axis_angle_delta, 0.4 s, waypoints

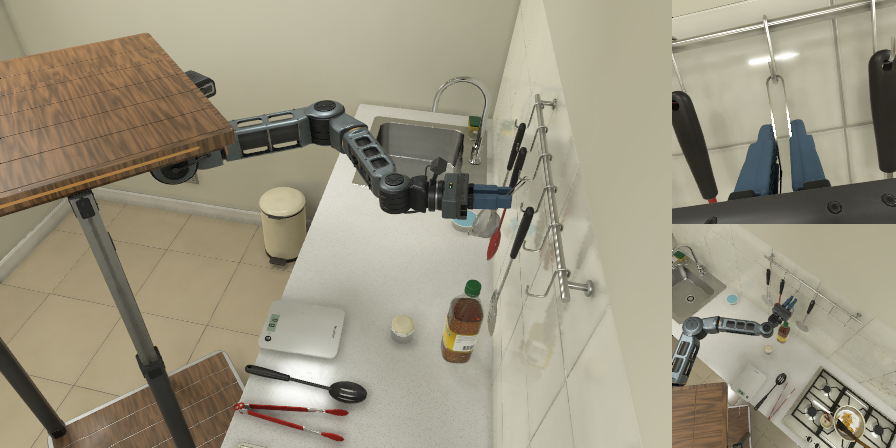R 809 -623 544, 70 -70 14, -70 -71 -1, 17. Camera 96 -1115 1179, 40 63 -67, 85 -53 1

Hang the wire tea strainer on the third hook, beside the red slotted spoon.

position: 1.5 -1.6 -0.7; rotation: -0.70 -0.72 -0.02 20.4; gripper: 0.0
